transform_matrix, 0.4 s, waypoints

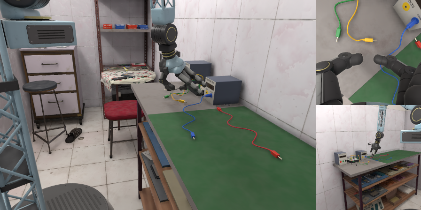R 598 -205 930, 38 4 -93, 37 -92 11, 22, tips 0 -24 157, 30 125 157, 0 22 160, -30 125 157. Camera -100 -922 1242, 58 72 -37, 78 -62 2
matrix: 0.848 0.374 0.375 0.598 0.389 -0.920 0.039 -0.205 0.360 0.113 -0.926 0.930; gripper: 0.022; thumb: 0.000 -0.024 0.157; index: 0.030 0.125 0.157; middle: 0.000 0.022 0.160; ring: -0.030 0.125 0.157

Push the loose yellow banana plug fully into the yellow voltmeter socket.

matrix: 0.881 0.046 0.472 0.606 0.098 -0.992 -0.084 -0.203 0.464 0.120 -0.878 0.927; thumb: 0.000 -0.024 0.158
